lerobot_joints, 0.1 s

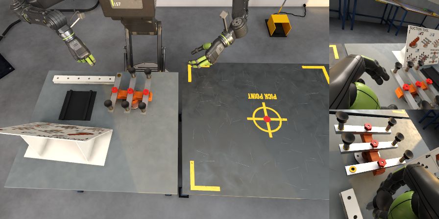R joints 60 66 -57 132 79 -73 24, 358 -178 213, -17 -1 -99, 75 65 -13, 21, tips 16 27 124, 23 63 125, 6 63 125, -10 43 56, -22 42 51. L joints 67 94 -73 102 151 -51 -9, 406 336 293, -13 -81 -57, -99 16 0, 44, tips 15 -17 124, 24 -76 125, 7 -76 125, -10 -40 66, -21 -39 60. Torso joints 412. Base. Camera 1013 252 965, -45 -4 -89, -4 100 -3
{"right_j1.pos": 60.2, "right_j2.pos": 65.9, "right_j3.pos": -56.6, "right_j4.pos": 132.3, "right_j5.pos": 79.2, "right_j6.pos": -72.9, "right_j7.pos": 24.0, "right_grip.pos": 22, "right_thumb_x.pos": 15.6, "right_thumb_y.pos": 27.2, "right_thumb_z.pos": 123.7, "right_index_x.pos": 23.3, "right_index_y.pos": 63.3, "right_index_z.pos": 125.1, "right_middle_x.pos": 5.5, "right_middle_y.pos": 62.7, "right_middle_z.pos": 125.4, "right_ring_x.pos": -10.0, "right_ring_y.pos": 43.1, "right_ring_z.pos": 55.9, "right_little_x.pos": -22.0, "right_little_y.pos": 41.9, "right_little_z.pos": 50.5, "left_j1.pos": 66.9, "left_j2.pos": 94.3, "left_j3.pos": -73.5, "left_j4.pos": 101.7, "left_j5.pos": 150.6, "left_j6.pos": -50.8, "left_j7.pos": -8.5, "left_grip.pos": 46, "left_thumb_x.pos": 15.1, "left_thumb_y.pos": -17.0, "left_thumb_z.pos": 124.1, "left_index_x.pos": 23.6, "left_index_y.pos": -76.2, "left_index_z.pos": 125.5, "left_middle_x.pos": 6.6, "left_middle_y.pos": -76.5, "left_middle_z.pos": 125.2, "left_ring_x.pos": -10.0, "left_ring_y.pos": -40.0, "left_ring_z.pos": 66.2, "left_little_x.pos": -21.4, "left_little_y.pos": -38.8, "left_little_z.pos": 59.9, "t1.pos": 412.0, "forward.pos": 0.0, "left.pos": 0.0, "turn_left.pos": 0.0}

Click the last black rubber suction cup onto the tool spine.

{"right_j1.pos": 59.5, "right_j2.pos": 58.2, "right_j3.pos": -59.2, "right_j4.pos": 134.5, "right_j5.pos": 71.1, "right_j6.pos": -71.4, "right_j7.pos": 24.4, "right_grip.pos": 6, "right_thumb_x.pos": 16.6, "right_thumb_y.pos": 44.3, "right_thumb_z.pos": 119.5, "right_index_x.pos": 22.8, "right_index_y.pos": 54.3, "right_index_z.pos": 122.6, "right_middle_x.pos": 5.4, "right_middle_y.pos": 52.3, "right_middle_z.pos": 121.3, "right_ring_x.pos": -10.1, "right_ring_y.pos": 43.5, "right_ring_z.pos": 55.8, "right_little_x.pos": -21.6, "right_little_y.pos": 41.9, "right_little_z.pos": 50.4, "left_j1.pos": 67.0, "left_j2.pos": 94.3, "left_j3.pos": -73.4, "left_j4.pos": 101.7, "left_j5.pos": 150.6, "left_j6.pos": -50.9, "left_j7.pos": -8.4, "left_grip.pos": 46, "left_thumb_x.pos": 15.3, "left_thumb_y.pos": -17.8, "left_thumb_z.pos": 124.1, "left_index_x.pos": 23.5, "left_index_y.pos": -76.0, "left_index_z.pos": 125.5, "left_middle_x.pos": 6.6, "left_middle_y.pos": -76.6, "left_middle_z.pos": 125.2, "left_ring_x.pos": -10.1, "left_ring_y.pos": -39.9, "left_ring_z.pos": 65.7, "left_little_x.pos": -21.1, "left_little_y.pos": -38.8, "left_little_z.pos": 60.0, "t1.pos": 411.6, "forward.pos": 0.0, "left.pos": 0.1, "turn_left.pos": 0.0}
